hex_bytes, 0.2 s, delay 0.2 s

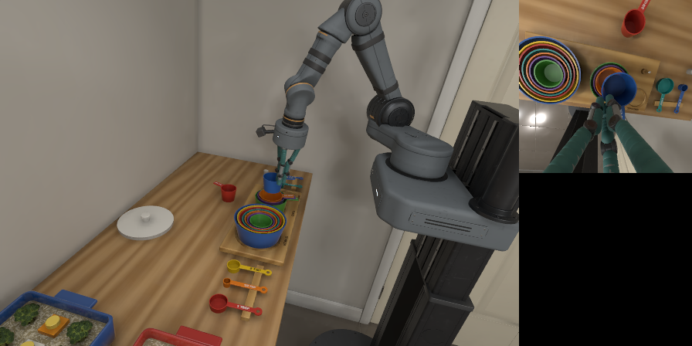R 110 459 876, -5 99 9, -63 -10 77, 6. Base. Camera 608, 4 45 89, 100 -9 0

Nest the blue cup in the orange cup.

800800800800800800FFF800800800
